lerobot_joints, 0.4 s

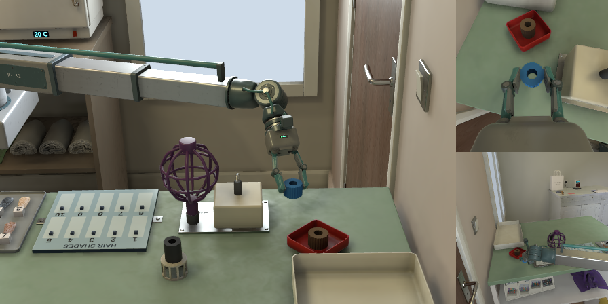R joints 22 92 233 233 -43 -64 -117, 951 -518 70, 19 -74 -64, -97 -25 0, 42. Torso joints 520. Camera 861 -1924 899, -4 88 -47, 100 2 -3
{"j1.pos": 22.2, "j2.pos": 91.6, "j3.pos": 233.0, "j4.pos": 232.7, "j5.pos": -43.1, "j6.pos": -63.8, "j7.pos": -116.9, "grip.pos": 44, "t1.pos": 520.4}

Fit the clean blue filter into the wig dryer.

{"j1.pos": 22.1, "j2.pos": 94.9, "j3.pos": 243.5, "j4.pos": 243.2, "j5.pos": -47.9, "j6.pos": -79.9, "j7.pos": -105.2, "grip.pos": 34, "t1.pos": 520.4}
